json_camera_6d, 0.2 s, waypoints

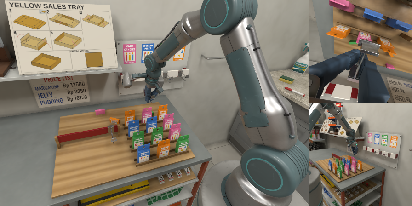R -34 -22 949, -15 65 74, -94 14 -32, 3. Base. Camera 1507, 7 -82 -57
{"arm": {"position": [-0.034, -0.022, 0.949], "rotation": [0.317, 0.742, -0.591, -0.936, 0.144, -0.321], "gripper": 0.003}, "base": [0.000, 0.000, 0.000]}

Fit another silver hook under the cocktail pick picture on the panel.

{"arm": {"position": [-0.011, -0.055, 0.982], "rotation": [0.320, 0.740, -0.592, -0.937, 0.154, -0.314], "gripper": 0.000}, "base": [0.000, 0.000, 0.000]}
